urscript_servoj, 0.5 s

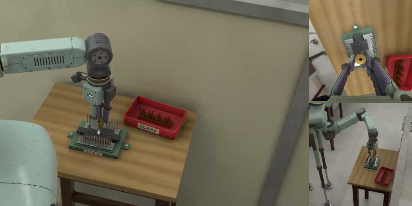R joints -18 111 81 103 67 94 -142, 608 -283 92, 0 0 -100, 83 -56 0, 28. Torso joints 529. Base. Camera -457 -253 1065, 75 -13 -65, -12 -99 7
servoj([-0.3206, 1.9377, 1.4154, 1.7897, 1.1780, 1.6364, -2.4822])
rq_move(195)
set_torso([0.529])
set_base([0.000, 0.000, 0.0000])

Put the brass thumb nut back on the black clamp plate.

servoj([-0.3135, 1.8991, 1.4336, 1.7934, 1.2155, 1.6286, -2.5498])
rq_move(215)
set_torso([0.530])
set_base([0.000, 0.000, 0.0001])
